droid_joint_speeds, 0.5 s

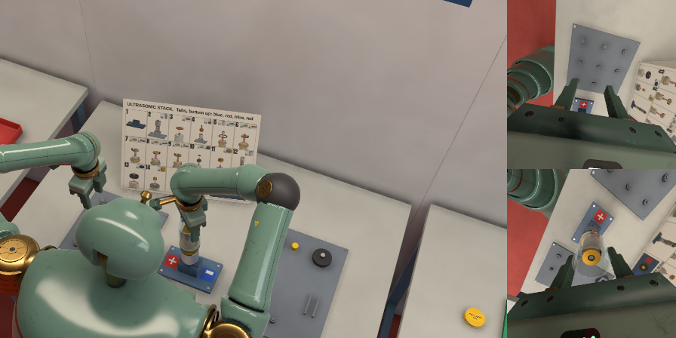R joints 129 3 -127 104 137 -62 140, 406 -5 230, 0 0 -100, 70 71 0, 58. L joints 90 64 -85 122 123 -111 3, 403 279 224, 0 0 -100, 100 -2 0, 50. Torso joints 336. Base. Camera -391 -360 1641, 59 15 -79, 33 -94 7

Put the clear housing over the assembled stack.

[0.00, 0.00, 0.00, 0.00, 0.00, 0.00, 0.00, 0.38, 0.00, 0.00, 0.00, 0.00, 0.00, 0.00, 0.00, 0.55, 0.000, 0.000, 0.000, 0.000]
